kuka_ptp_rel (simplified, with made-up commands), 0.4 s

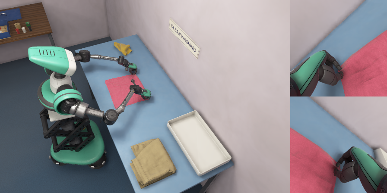R joints 74 34 -70 79 40 -64 51, 670 -159 814, 2 0 -100, 100 -6 2, 0, tips 15 35 122, 16 57 124, 7 44 66, -10 41 59, -21 40 53. L joints 74 32 -67 73 44 -59 39, 687 162 814, 2 0 -100, -100 6 -2, 0, tips 16 -37 123, 17 -56 123, 6 -44 66, -10 -41 59, -21 -41 53. Torso joints 203. Base. Camera 124 -1248 2320, 28 57 -77, 91 -42 2

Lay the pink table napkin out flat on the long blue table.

R: GRIP(12.1)
R: SET_thumb({thumb_x 0.4, thumb_y -3.9, thumb_z 0.1})
R: SET_index({index_x -0.3, index_y 6.6, index_z 0.3})
R: SET_middle({middle_x -0.6, middle_y 1.3, middle_z 5.6})
R: SET_ring({ring_x 0.1, ring_y -1.1, ring_z 6.7})
R: SET_little({little_x -0.3, little_y -1.1, little_z 3.2})
L: GRIP(11.2)
L: SET_thumb({thumb_x 0.7, thumb_y 5.9, thumb_z 0.0})
L: SET_index({index_x -0.4, index_y -6.1, index_z 0.0})
L: SET_middle({middle_x 0.1, middle_y 0.5, middle_z 5.9})
L: SET_ring({ring_x 0.1, ring_y 0.1, ring_z 5.3})
L: SET_little({little_x -0.7, little_y -0.5, little_z 3.4})
